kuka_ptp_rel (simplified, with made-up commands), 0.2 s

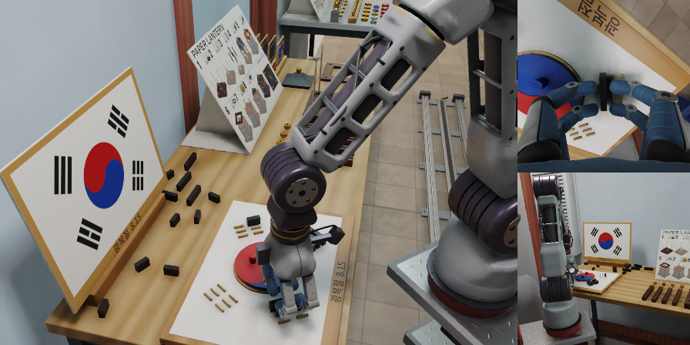R joints 13 11 131 0 39 -93, 694 -87 35, -1 0 -100, 18 98 0, 15, tips 18 -16 131, 18 16 130, -18 15 131, -18 -16 130. Torso joints 248. Base. Camera 1004 362 666, -41 -72 -57, -87 49 0

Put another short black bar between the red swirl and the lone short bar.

PTP_REL {A1 0.82, A2 0.88, A3 -3.89, A4 0.00, A5 3.01, A6 0.68}
GRIP(15.9)
